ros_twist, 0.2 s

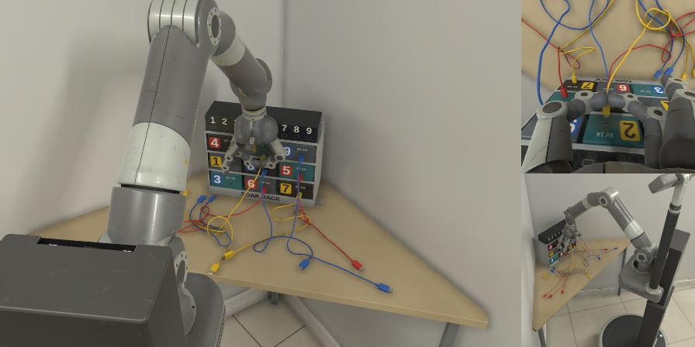R 692 -101 173, 13 -6 -99, 12 99 -4, 0, tips 0 -12 159, 30 94 176, 0 7 161, -30 94 177. Base. Camera -419 -239 955, 80 10 -59, 12 -99 -1

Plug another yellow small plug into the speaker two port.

twist: {linear: {x: 0.000, y: 0.000, z: 0.000}, angular: {x: 0.00, y: 0.00, z: 0.00}}
gripper: {position: 0.000}
thumb: {thumb_x: 0.000, thumb_y: -0.010, thumb_z: 0.008}
index: {index_x: 0.000, index_y: 0.006, index_z: -0.004}
middle: {middle_x: 0.000, middle_y: 0.022, middle_z: 0.018}
ring: {ring_x: 0.000, ring_y: 0.000, ring_z: 0.000}
cmd_vel: {linear: {x: 0.000, y: 0.000}, angular: {z: 0.00}}
